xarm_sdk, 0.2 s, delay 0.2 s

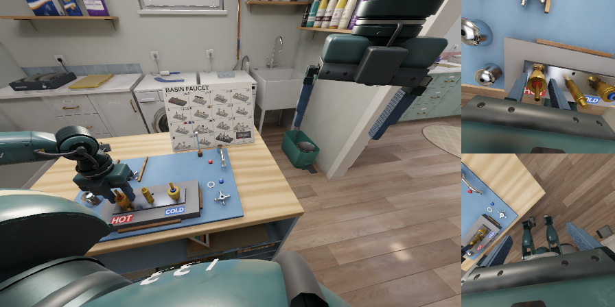R 388 -66 358, 0 0 -100, 0 -100 0, 110. L 251 426 84, 0 -1 -100, 45 -89 0, 43. Base. Camera 109 28 493, 71 25 -66, 33 -94 0
right.set_servo_cartesian([387.6, -66.1, 357.8, -180.0, 0.0, 0.0])
right.set_gripper_position(850)
left.set_servo_cartesian([251.0, 426.4, 83.8, 179.7, 0.3, 27.0])
left.set_gripper_position(332)
base.move(0.0, 0.0, 0.0)

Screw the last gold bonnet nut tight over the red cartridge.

right.set_servo_cartesian([387.5, -65.9, 357.4, -180.0, 0.0, 0.0])
left.set_servo_cartesian([250.9, 426.4, 83.7, 180.3, 0.4, 76.4])
base.move(0.1, 0.0, 0.0)
